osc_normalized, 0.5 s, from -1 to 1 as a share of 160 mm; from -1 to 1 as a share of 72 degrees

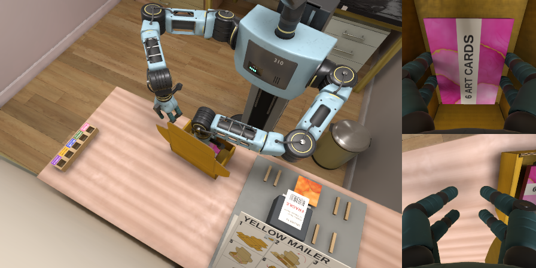R 448 -227 104, 0 0 -100, 0 100 0, 28, tips 19 -22 131, 19 22 131, -19 22 131, -19 -22 131. L 451 -47 36, 0 0 -100, 100 5 0, 88, tips 19 52 131, 19 -53 131, -19 -53 131, -19 52 131. Base. Camera 776 195 911, -38 -29 -88, -61 79 0

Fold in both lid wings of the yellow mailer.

[0.000, 0.000, 0.000, 0.000, 0.000, 0.000, 0.50, 0.000, 0.000, 0.000, 0.000, 0.000, 0.000, 0.000, 0.000, 0.000, 0.000, 0.000, 0.000, 0.000, 0.000, 0.000, 0.000, 0.000, 0.000, -0.80, 0.000, 0.035, 0.000, 0.000, -0.029, -0.001, 0.000, -0.029, -0.001, 0.000, 0.039, 0.000, 0.000, 0.000, 0.000]
